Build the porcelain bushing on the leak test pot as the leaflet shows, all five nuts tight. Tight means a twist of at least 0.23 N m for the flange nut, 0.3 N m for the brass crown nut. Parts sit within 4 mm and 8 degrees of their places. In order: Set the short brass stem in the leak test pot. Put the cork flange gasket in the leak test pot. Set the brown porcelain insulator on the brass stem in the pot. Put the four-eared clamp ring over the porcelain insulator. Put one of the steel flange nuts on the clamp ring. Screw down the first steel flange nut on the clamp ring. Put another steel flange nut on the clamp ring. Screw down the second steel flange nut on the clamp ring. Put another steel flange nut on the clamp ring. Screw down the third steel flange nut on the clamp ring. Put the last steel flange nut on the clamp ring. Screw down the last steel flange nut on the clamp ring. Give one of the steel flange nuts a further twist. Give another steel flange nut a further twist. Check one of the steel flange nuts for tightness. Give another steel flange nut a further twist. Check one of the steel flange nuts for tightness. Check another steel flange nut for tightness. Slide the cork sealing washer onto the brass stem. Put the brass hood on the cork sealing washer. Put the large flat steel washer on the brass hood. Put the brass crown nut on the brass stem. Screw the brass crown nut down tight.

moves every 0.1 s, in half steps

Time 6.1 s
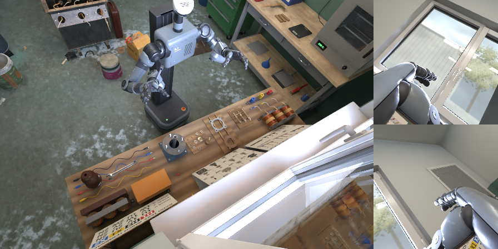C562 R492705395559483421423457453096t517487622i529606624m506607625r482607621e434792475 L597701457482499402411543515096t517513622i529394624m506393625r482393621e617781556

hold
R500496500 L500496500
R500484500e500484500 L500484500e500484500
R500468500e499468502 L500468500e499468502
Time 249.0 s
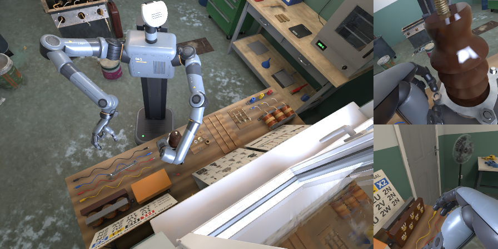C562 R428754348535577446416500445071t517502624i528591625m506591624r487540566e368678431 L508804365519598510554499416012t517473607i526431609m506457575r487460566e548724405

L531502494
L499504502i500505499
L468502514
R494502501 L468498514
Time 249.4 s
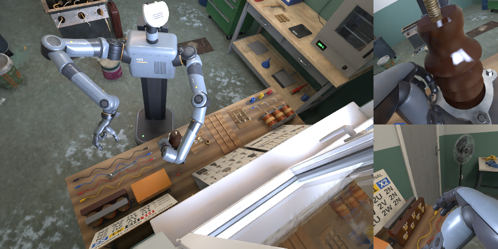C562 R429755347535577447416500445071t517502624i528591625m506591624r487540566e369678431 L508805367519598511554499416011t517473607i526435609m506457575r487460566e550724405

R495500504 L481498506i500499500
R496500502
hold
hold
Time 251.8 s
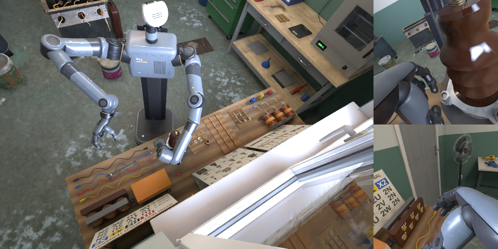C562 R428754348535577446416500445071t517502624i528591625m506591624r487540566e368678432 L504804363518598510554499416011t516473607i526435609m506457575r487460566e545726404

R504500498 L521500488t501500500
L521502512
L531500519
R505496503 L541500511
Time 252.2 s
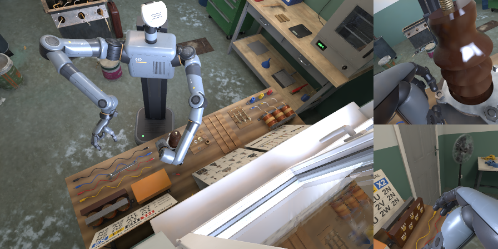C562 R427755347535577447416501445071t517502624i528591625m506591624r487540566e368678432 L507804365518598510554499416012t517473607i526431609m506457575r487460566e548725405

R509496504 L542502500
L523504509i499505499
R499504494 L493504541
R494502498 L475502546i500501500
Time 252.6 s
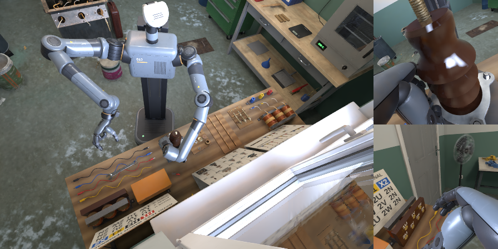C562 R429755347535577447416500445071t517502624i528591625m506591624r487540566e369678431 L510805370518598510554499416011t517473607i526435609m506457575r487460566e554723406

L480498515
R497498505 L481496489i500499500
L474498484
L470500491
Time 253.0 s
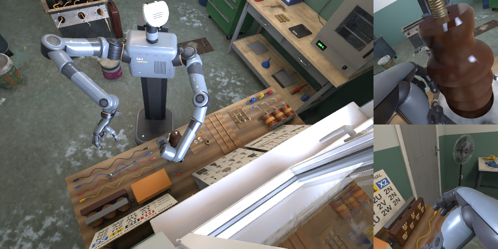C562 R429754348535577447416500445071t517502624i528591625m506591624r487540566e368678431 L506805369518598510555499416013t519474608i526434609m506457575r487460566e552724406

L465500505
L477500494t498498499
L502500462t499497498
R502496504 L524500456
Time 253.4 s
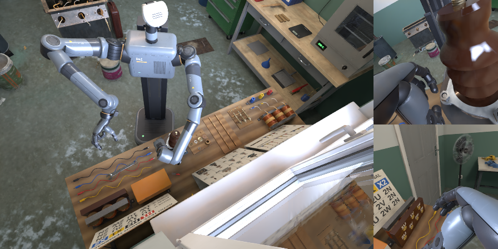C562 R428754348535577447416500445071t517502624i528591625m506591624r487540566e368678431 L504805363518598510554499416011t517473607i526434609m506457575r487460566e545726405

L522502486
L519502511t501500500
R503500499 L531500519
L541500511
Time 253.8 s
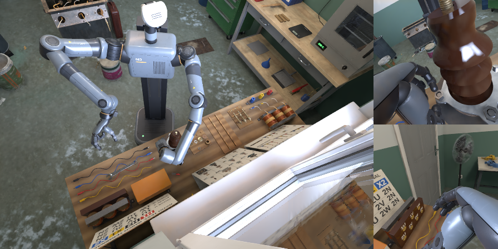C562 R427755347535577447416501445071t517502624i528591625m506591624r487540566e368678432 L507805365518598511554499416012t518472607i526431609m506457575r487460566e548725405

R508498503 L540502498i500504499
R506500499 L523504509
L493504541i500504499e539478507
R494502498 L475500546i500501500
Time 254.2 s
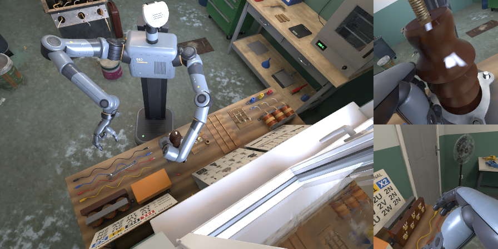C562 R429755347535577447416500445071t517502624i528591625m506591624r487540566e369678431 L510805370518598510554499416010t518473607i526435609m506457575r487460566e554723406

R495498504 L478496514i500499500
R497496505 L481496489
L474500484t498500500
L468500490
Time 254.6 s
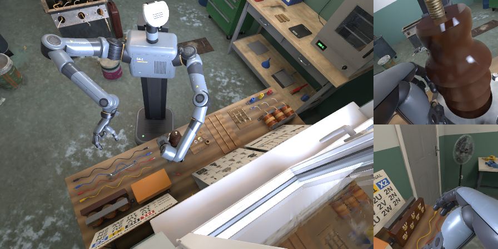C562 R429754348535577447416500445071t517502624i528591625m506591624r487540566e368678432 L507805369518598510555499416013t520475609i526434609m506457575r487460566e552723406

L462500502t495498499
R494502501 L476500493
L500500461t498497498
L522500454t500499499
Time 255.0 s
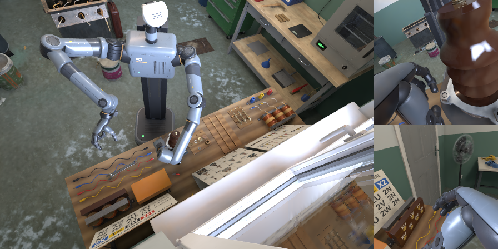C562 R427754348535577447416500445071t517502624i528591625m506591624r487540566e368678432 L503805363518598510554499416011t516473607i526434609m506457575r487460566e545726404

R506498499 L522500489t501500500
L521502512
L530502516
R505498503 L539500510i500502500
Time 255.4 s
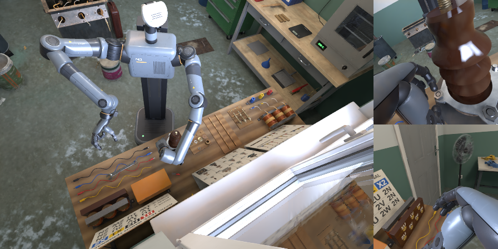C562 R427755348535577447416500445071t517502624i528591625m506591624r487540566e368678432 L507805365518598510554499416013t517473607i526431609m506457575r487460566e547725405

L538500497i500504499
L522504508i499505499
L492504543
R494502498 L476500549i500501500
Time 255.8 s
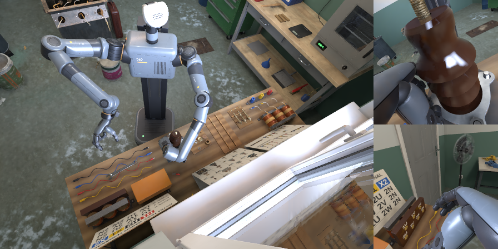C562 R429755347535577447416500445071t517502624i528591625m506591624r487540566e369678431 L510806370518598510554499416011t517473607i526435609m506457575r487460566e554723406

L480496515i500499500
L482498487
L474500484
L467500492
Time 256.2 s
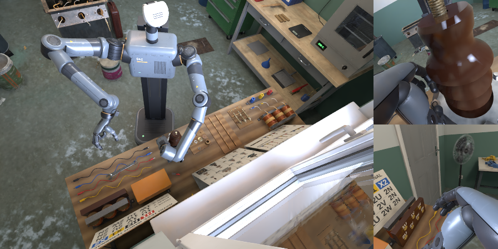C562 R429754348535577447416500445071t517502624i528591625m506591624r487540566e368678431 L506805369518598510555499416013t519474608i526434609m506457575r487460566e552724406

L465500505
L484500506
L515500496t499497498
L532500488
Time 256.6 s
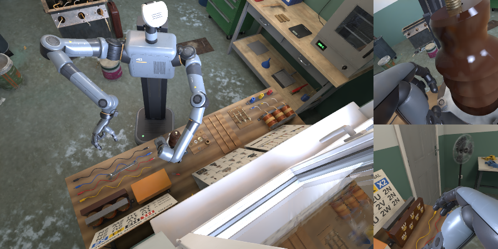C562 R427755348535577447416500445071t517502624i528591625m506591624r487540566e368678432 L505805368518598510554499416011t516473607i526434609m506457575r487460566e549724405

R504498501 L523500492t501498499
Lt501500500
hold
hold
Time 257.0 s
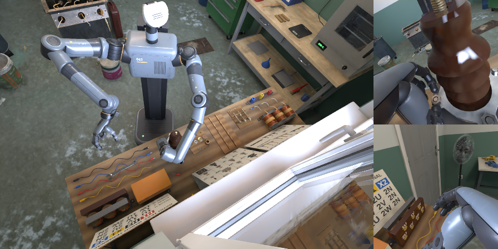C562 R428755347535577447416500445071t517502624i528591625m506591624r487540566e368678431 L507805367518598510554499416011t517472607i526434609m506457575r487460566e550724405

hold
L492500477
L487500459498500499500
L492502480
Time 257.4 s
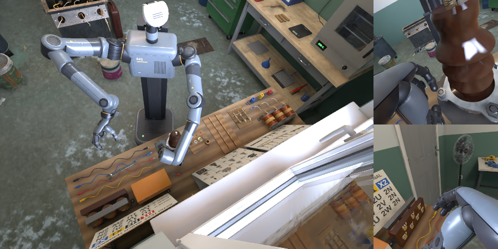C562 R428754348535577447416500445071t517502624i528591625m506591624r487540566e368678431 L505805363518598510554498416013t517473607i526430610m506457575r487460566e544726404

L507500505i499505499
L520500516
L530500513i499505499
L535500502
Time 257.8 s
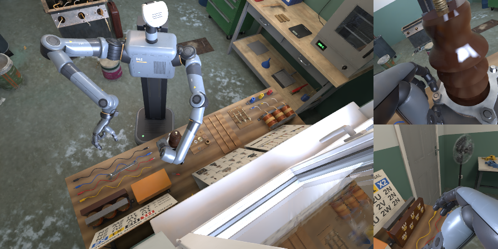C562 R428754348535577447416500445071t517502624i528591625m506591624r487540566e368678431 L508805365518598510554498416012t517473607i526431610m506457575r487460566e548725405

L529500496i499506498
L508504523
L483504552i499505497
L480500535i500499500
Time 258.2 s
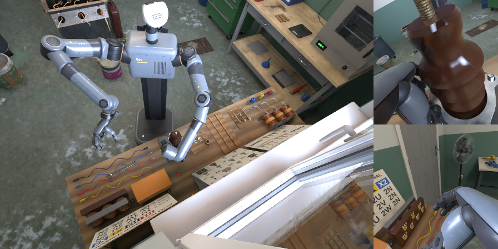C562 R428755347535577447416500445071t517502624i528591625m506591624r487540566e368678431 L509806371519598509554498416010t517473607i525438607m506457575r487460566e555723406

L484496499i500497501
L477498484
L469502485
L463502496
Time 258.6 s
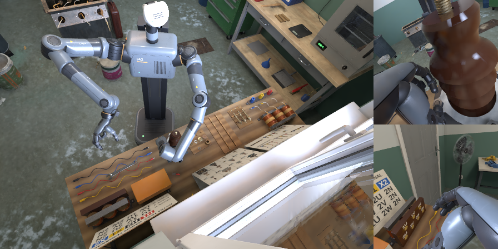C562 R429754347535577447416500445071t517502624i528591625m506591624r487540566e369678431 L505805368518598509555498416012t519474608i526435609m506457575r487460566e551724406

R494502501 L468500504t497498499
L489500480
L514500451500500500500
R504498501 L523500470
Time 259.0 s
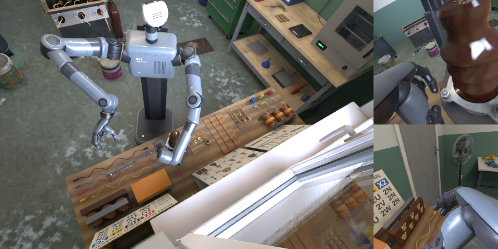C562 R428754348535577446416500445071t517502624i528591625m506591624r487540566e368678432 L504805363518598510554498416011t516473607i526435609m506457575r487460566e543727404

L520502502t501500500
L523500516
R502498501 L533500516
L541502504
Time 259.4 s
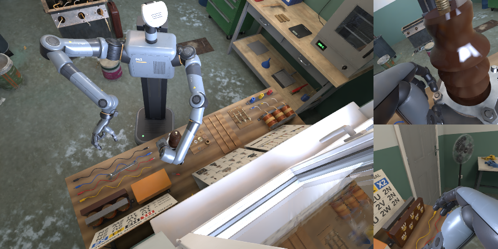C562 R428755348535577447416500445071t517502624i528591625m506591624r487540566e368678432 L508805365519598510554498416012t517473607i526431610m506457575r487460566e548725405

R506498502 L533502498
L511504522i500505499
L483504552
R496500499 L477500533i500501500
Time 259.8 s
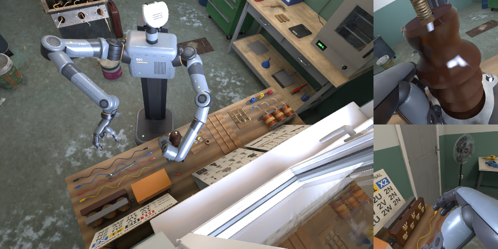C562 R429755347535577447416500445071t517502624i528591625m506591624r487540566e369678431 L509806371519598510554498416011t517473607i526435609m506457575r487460566e555723407

L481496496i500499500
L478496482i500499500
R497502500 L467498484
L462500495t497498499
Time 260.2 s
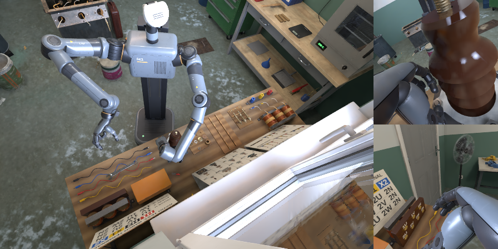C562 R429755348535577447416500445071t517502624i528591625m506591624r487540566e368678431 L505806368518598510555498416013t519475609i526434609m506457575r487460566e551725406

L466500503t497498498
R496498502 L490500479t498497498
R500496503 L517498451t500498499
R504498501 L523500470t501500500
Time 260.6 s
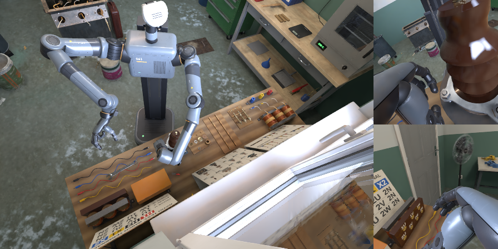C562 R428754348535577446416500445071t517502624i528591625m506591624r487540566e368678432 L504805363518598510554498416011t516472607i526434609m506457575r487460566e543727404

L519502504
L522502518
R503498502 L534500514
L539500503i500502500
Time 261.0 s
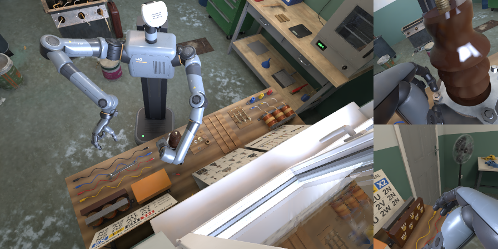C562 R428754348535577447416500445071t517502624i528591625m506591624r487540566e368678432 L508805365519598510554498416013t517473607i526431610m506457575r487460566e548726405

R507498500 L533502494i500504499
L502502501i500505499
L468502514i500503499
R493502500 L466500513
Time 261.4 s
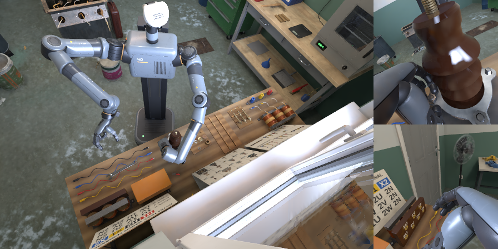C562 R429754347535577447417500445071t517502624i528591625m506591624r487540566e369678431 L509806367519598510554498416010t517473607i526436608m506457575r487460566e550725406

L477500506i500497501
R492500501 L491498499
hold
R503500500 L503500500
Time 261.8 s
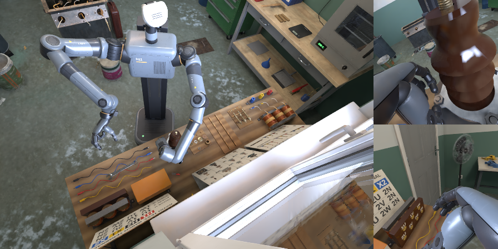C562 R427755348535577447416500445071t517502624i528591625m506591624r487540566e368678432 L506805367519598510554498416011t517473607i526434609m506457575r487460566e549725405

R507500500 L503500502
hold
L498492499
L492476494e495482494
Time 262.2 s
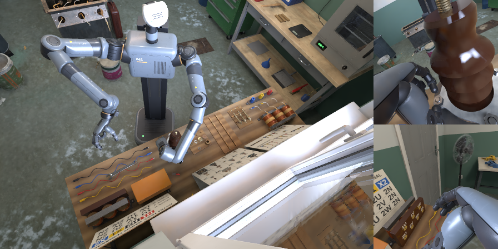C562 R428755348535577447416500445071t517502624i528591625m506591624r487540566e368678431 L506804367519598510554498416011t517473607i526434609m506457575r487460566e549725405

L480460498500504500500
L465450508500512500500
L463446528500522500500
L472444551500530500500
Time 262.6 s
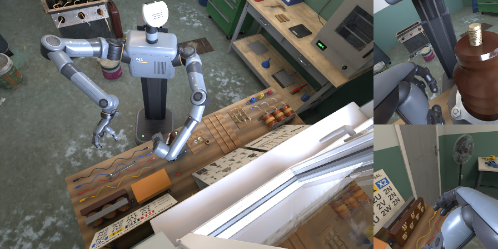C562 R428755348535577447416500445071t517502624i528591625m506591624r487540566e368678431 L499793370520598507544498410011t517473607i526434609m506457575r487460566e548718404

L482448565502534501500
R500498500 L485448570502536501500
L491452569502536501500t500501500i500499500
L495456567502536501500
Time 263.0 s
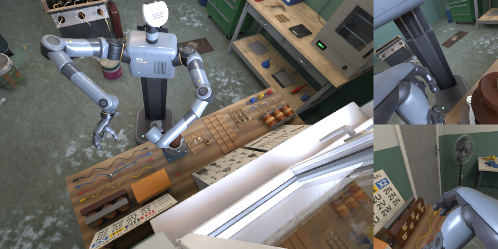C562 R428754348535577447416500445071t517502624i528591625m506591624r487540566e368678431 L496783385520598502518498402012t517473607i526434609m506457575r487460566e553709405

L502464560502536501500
L513474555502536501500
L526484550502536501500
L540492545502536501500
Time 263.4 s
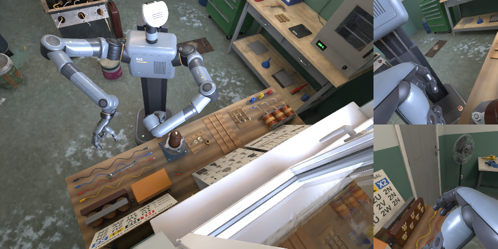C562 R428755347535577447416500445071t517502624i528591625m506591624r487540566e368678431 L500778396519598496490498400012t517474607i526433609m506457575r487460566e557703406

L550502537503536500500
L559512531503536500500
L568520525503536500500
L576524521502536501500
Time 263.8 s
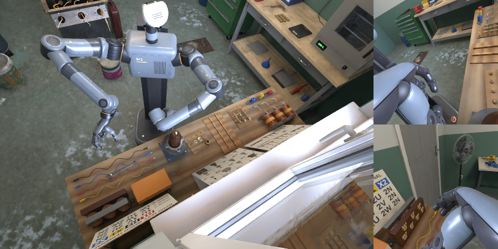C562 R428755347535577447416500445071t517502624i528591625m506591624r487540566e368678431 L514781403517598492464499407012t517474607i526433609m506457575r487460566e565700410

L578526520502534501500e542486527
L581528520503536500500
L580528519501536498500
L578530520500536500500
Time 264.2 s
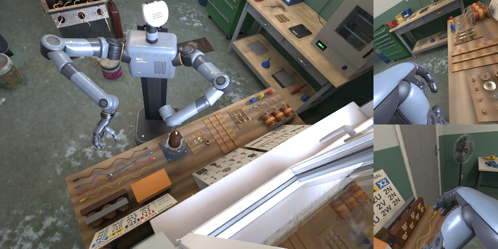C562 R428755347535577447416500445071t517502624i528591625m506591624r487540566e368678431 L531787407514598489440499420012t517474607i526433609m506457575r487460566e575698417

L578528518502536501500
L577528515503536500500
L574530510500536500500
L567534502500536500500
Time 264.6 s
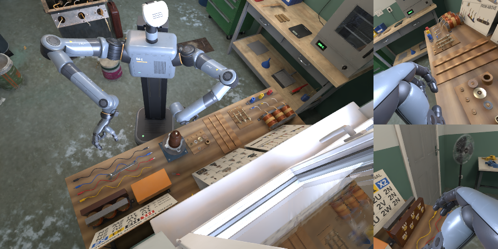C562 R428754348535577447416500445071t517502624i528591625m506591624r487540566e368678431 L548794409509599486420499440012t517474607i526433609m506457575r487460566e584696426

L558536490501536498500
L552538478501534498500
L544542468500534500500
R500500500 L535544456500536500500
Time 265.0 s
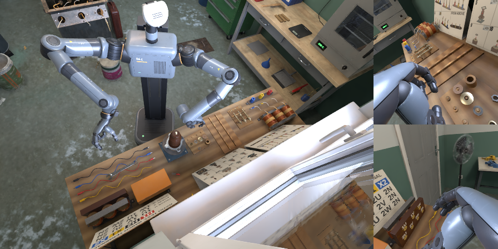C562 R428754348535577447416500445071t517502624i528591625m506591624r487540566e368678431 L558803404505599485407500463012t517474607i526433609m506457575r487460566e588697430

L527546448500536500500e490508486
L522548440500536500500
L518548432500536500500
L516548431500536500500
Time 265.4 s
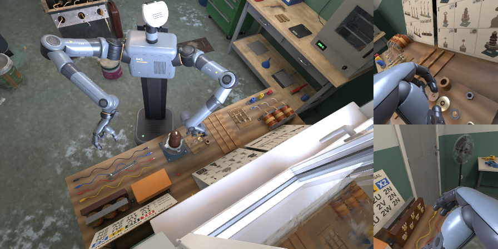C562 R428754348535577447416500445071t517502624i528591625m506591624r487540566e368678431 L563813390501599485400500490012t517474607i526433609m506457575r487460566e585700426

L517550434500534500500
L519554438500532500500
L519550452500524500500
L515542474
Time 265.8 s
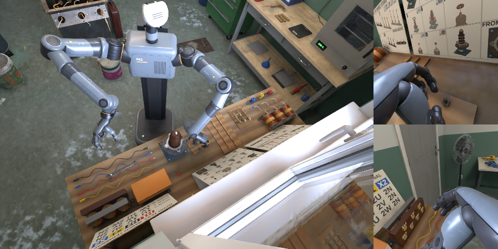C562 R428754347535577447416500445071t517502624i528591625m506591624r487540566e368678431 L567824378499599486401500511012t517474607i526433609m506457575r487460566e582706422

L511528491
hold
L500502500
hold
hold
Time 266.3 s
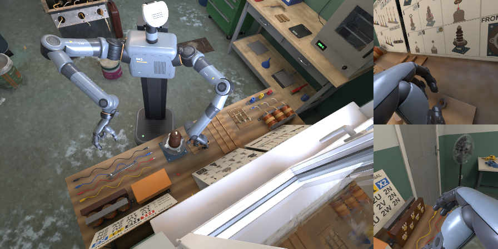C562 R428754348535577447416500445071t517502624i528591625m506591624r487540566e368678431 L568827378499599486401500510012t517474607i526433609m506457575r487460566e581709421

L500502500
L500506500500502500500
L501510498
L501512498
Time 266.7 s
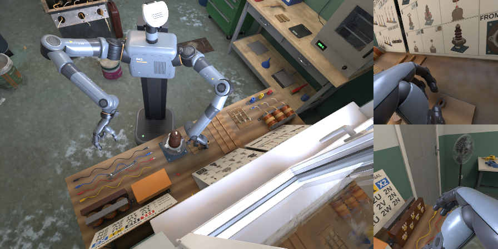C562 R428754348535577447416500445071t517502624i528591625m506591624r487540566e368678431 L568829377499599486401500511012t517474607i526433609m506457575r487460566e581710421

L501510498499500502500
L501510498
L500510500
L500512500
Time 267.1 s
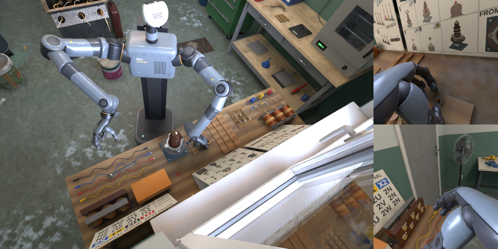C562 R428754348535577447416500445071t517502624i528591625m506591624r487540566e368678431 L568831377498599485401500511012t517474607i526433609m506457575r487460566e580712420

L500512500
L500512500
L500510500
L500508500
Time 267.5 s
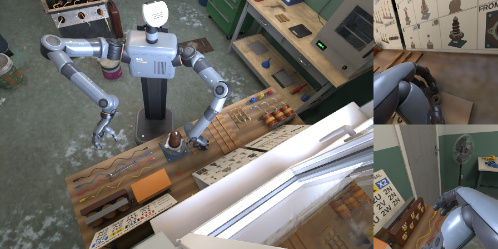C562 R428754348535577447416500445071t517502624i528591625m506591624r487540566e368678431 L568833377498599485401500511012t517474607i526433609m506457575r487460566e580714420

L500500500
Lt500500501
hold
L500500500
hold
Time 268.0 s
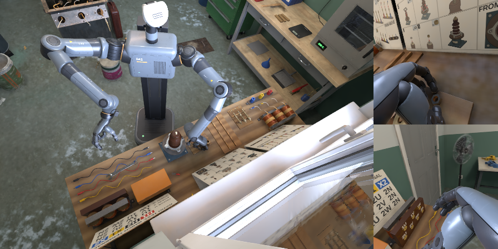C562 R428754348535577447416500445071t517502624i528591625m506591624r487540566e368678431 L568833377498599485401500511012t517474607i526433609m506457575r487460566e580713420

hold
hold
L500502500501500498500t500498500i500502500
Lt500495500i500505500
hold
